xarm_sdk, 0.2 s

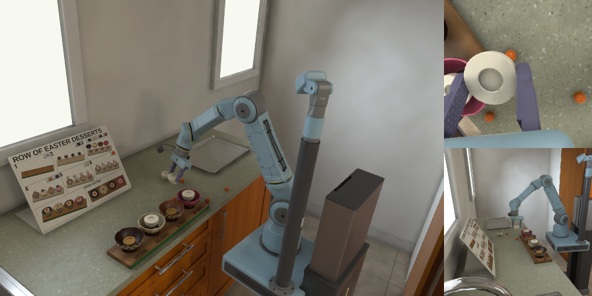R 536 147 126, 12 41 -91, 96 -26 1, 50. Base. Camera -422 1034 884, 56 -71 -43, -76 -64 7
arm.set_servo_cartesian([536.2, 146.6, 126.0, 179.4, -25.1, 74.9])
arm.set_gripper_position(595)
base.move(0.0, 0.0, 0.0)

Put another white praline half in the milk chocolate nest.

arm.set_servo_cartesian([496.0, 181.2, 130.8, 179.9, -25.0, 75.2])
arm.set_gripper_position(563)
base.move(0.0, 0.1, 0.0)
